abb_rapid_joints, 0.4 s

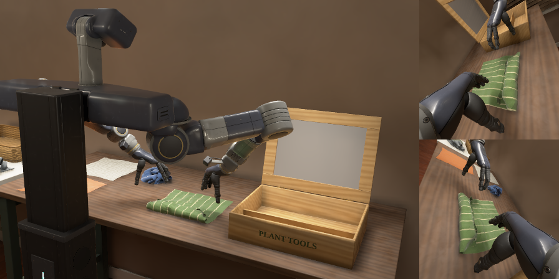R joints 48 98 -123 92 -40 21 131, 501 -133 933, -1 14 -99, 57 81 11, 96, tips 15 -12 123, 21 101 126, 4 106 125, -13 107 121, -28 104 102. L joints 47 97 -122 92 -44 22 136, 501 133 932, -2 -12 -99, -57 82 -9, 96, tips 15 12 123, 21 -106 124, 4 -106 126, -12 -107 122, -28 -104 102. Torso joints 619. Base. Camera -863 -817 1538, 86 44 -25, 46 -89 2
T_ROB_R: MoveAbsJ [47.5,97.5,-122.7,92.2,-39.8,20.6,131.4], vmax, fine, tool0;
T_ROB_R: g_MoveTo 96.0;
T_ROB_R: Set_thumb [14.6,-12.5,122.9];
T_ROB_R: Set_index [20.6,101.4,125.6];
T_ROB_R: Set_middle [4.0,106.4,125.1];
T_ROB_R: Set_ring [-12.7,106.6,121.4];
T_ROB_R: Set_little [-28.4,104.3,102.2];
T_ROB_L: MoveAbsJ [47.2,97.1,-121.6,91.7,-44.3,22.4,135.8], vmax, fine, tool0;
T_ROB_L: g_MoveTo 96.0;
T_ROB_L: Set_thumb [14.8,12.3,122.8];
T_ROB_L: Set_index [21.1,-106.0,124.1];
T_ROB_L: Set_middle [3.7,-105.9,125.5];
T_ROB_L: Set_ring [-12.3,-106.7,122.1];
T_ROB_L: Set_little [-28.1,-104.5,101.9];
Set_torso [619.3];
Set_base [0.0,0.0,0.0];

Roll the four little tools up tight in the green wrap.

T_ROB_R: MoveAbsJ [49.7,88.5,-120.4,96.5,-30.0,5.5,122.0], vmax, fine, tool0;
T_ROB_R: Set_thumb [14.7,-12.5,123.0];
T_ROB_R: Set_index [20.5,105.1,124.1];
T_ROB_R: Set_middle [4.1,106.4,124.9];
T_ROB_R: Set_ring [-12.5,106.8,121.7];
T_ROB_R: Set_little [-28.4,104.5,102.1];
T_ROB_L: MoveAbsJ [47.1,96.6,-121.9,91.5,-44.5,22.2,135.6], vmax, fine, tool0;
T_ROB_L: Set_thumb [14.8,12.6,123.3];
T_ROB_L: Set_index [21.2,-106.2,124.0];
T_ROB_L: Set_middle [3.7,-106.1,125.5];
T_ROB_L: Set_ring [-12.2,-106.9,122.0];
T_ROB_L: Set_little [-28.0,-104.5,101.9];
Set_torso [622.7];
